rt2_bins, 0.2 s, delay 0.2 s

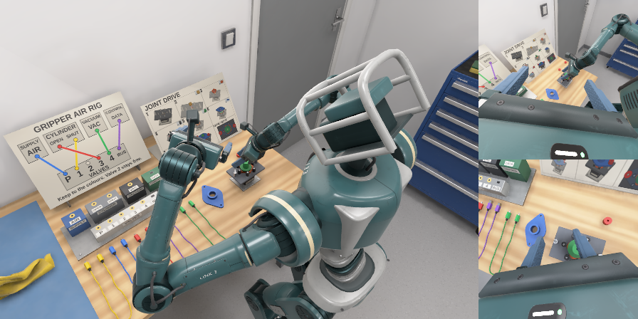R 461 8 953, 52 31 -80, 52 -86 1, 56. L 317 238 1285, 57 -69 -43, -81 -54 -21, 110. Base. Camera -188 565 1818, 53 -46 -71, -64 -77 2

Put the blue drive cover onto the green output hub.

0 130 156 105 126 131 103 125 128 128 128 128 128 128 0 128 128 128
